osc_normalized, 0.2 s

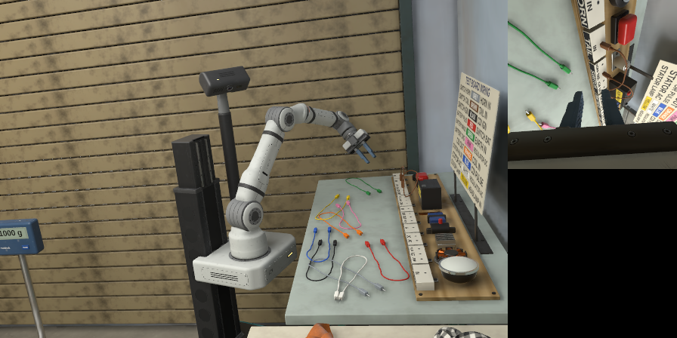R 376 528 961, 68 -27 -68, 73 22 64, 26. Base. Camera 1146 -1566 1534, -53 81 -25, 85 51 -12

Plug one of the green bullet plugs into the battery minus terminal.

[-0.004, 0.028, -0.135, -0.355, 0.194, 0.157, 0.53, 0.000, 0.000, 0.000]
